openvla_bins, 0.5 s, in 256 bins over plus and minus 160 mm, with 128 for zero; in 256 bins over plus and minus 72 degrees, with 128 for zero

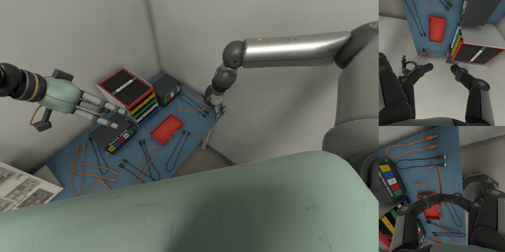R 101 -108 695, -10 28 95, 68 72 -14, 0, tips 0 -8 129, 23 80 144, 0 6 131, -23 78 145. L -277 -68 424, 28 6 96, -82 -50 27, 34, tips 0 27 145, 23 -102 129, 0 -25 146, -23 -102 129. Base. Camera 757, 0 -48 -88

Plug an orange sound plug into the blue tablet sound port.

128 108 93 125 139 204 0 128 128 128 128 128 128 128 128 128 128 128 128 128 128 128 128 128 128 71 128 128 128 128 128 128 128 128 128 128 128 128 128 128 128
